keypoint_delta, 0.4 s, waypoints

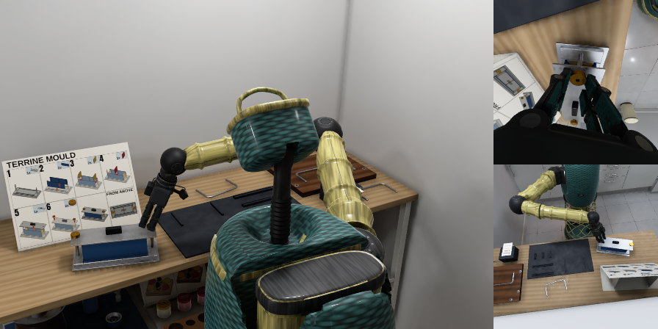R -301 952 1572, -39 92 0, -1 0 -100, 27. Base. Camera 1073, 1 43 90, 100 -1 0

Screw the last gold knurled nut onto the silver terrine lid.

R500500500500500515500500485 B500500500
